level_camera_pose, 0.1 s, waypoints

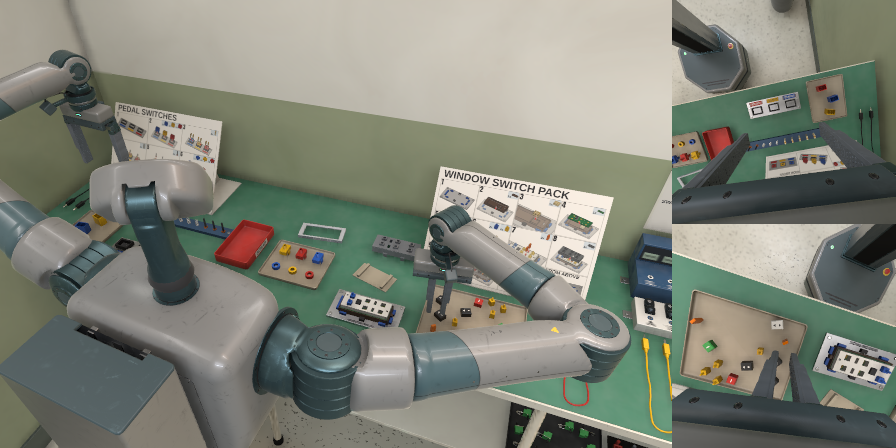R 219 921 778, -1 100 0, -98 -1 21, 21. L -625 692 1097, 0 100 0, -91 0 42, 128. Base. Camera 992, -2 64 77, 100 3 0
R555730444499600500402499521021 L344673524500600500409500542128 B500500500

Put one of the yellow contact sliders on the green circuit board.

R566733442500600500402500519021
